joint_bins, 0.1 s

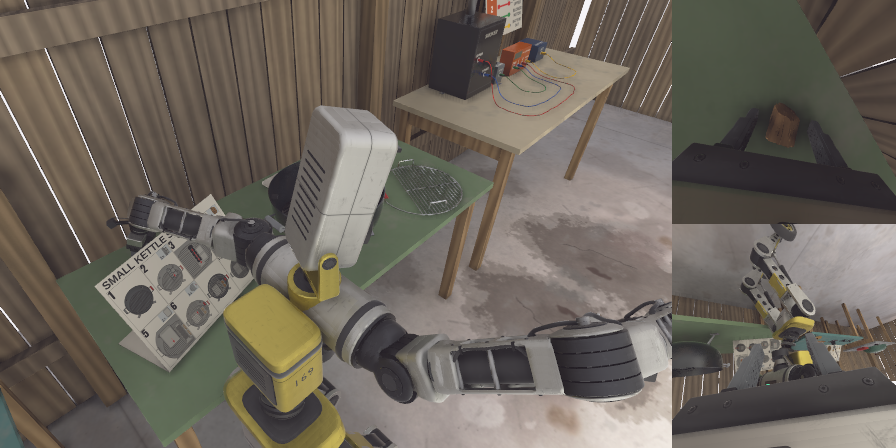R joints -12 135 -17 92 -15 103 34, 272 -390 1057, -47 54 -69, -75 -66 0, 59. L joints 86 116 -132 51 -77 50 -109, -65 787 763, -22 22 -95, 72 70 0, 69. Torso joints 360. Base. Camera -318 -426 1773, 53 55 -64, 72 -70 0

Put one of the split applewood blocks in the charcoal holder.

128 128 128 128 128 128 128 136 128 128 128 128 128 128 128 68 128 128 128 128
